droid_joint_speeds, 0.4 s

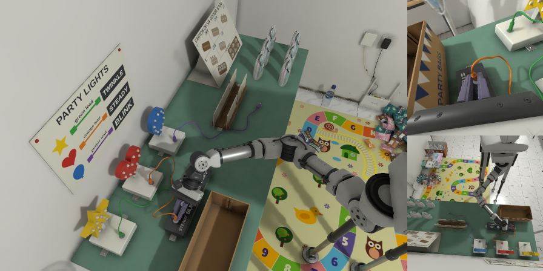R joints 52 70 -82 89 106 -60 130, 832 95 61, 19 75 -63, 97 -24 0, 12. Torso joints 572. Base. Camera 630 452 1105, 16 -57 -80, -96 -28 0

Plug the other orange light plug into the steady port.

[-0.01, -0.05, -0.02, -0.04, -0.02, 0.01, -0.05, 1.00, -0.001, 0.000, 0.000, 0.000]
